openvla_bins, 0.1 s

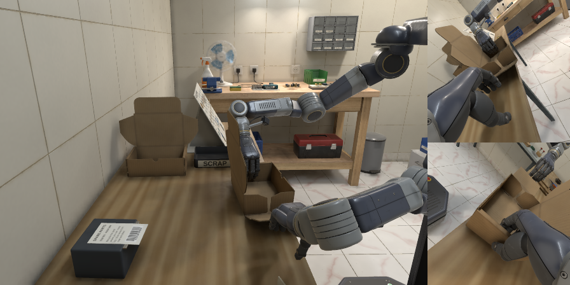R 132 115 1076, 2 95 32, 24 31 -92, 3, tips 15 38 123, 22 57 124, 5 56 125, -13 54 121, -27 56 109. L 180 222 687, -3 80 60, 14 60 -79, 58, tips 15 -11 125, 21 -83 125, 4 -83 125, -13 -84 122, -26 -81 111. Base. Camera 1289, -1 -95 -32

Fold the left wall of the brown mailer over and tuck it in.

128 128 128 128 128 128 0 128 128 128 128 128 128 128 128 128 128 128 128 128 128 128 129 125 137 132 126 128 155 128 128 128 128 128 128 128 128 128 128 128 128 128 128 128 128 128 128
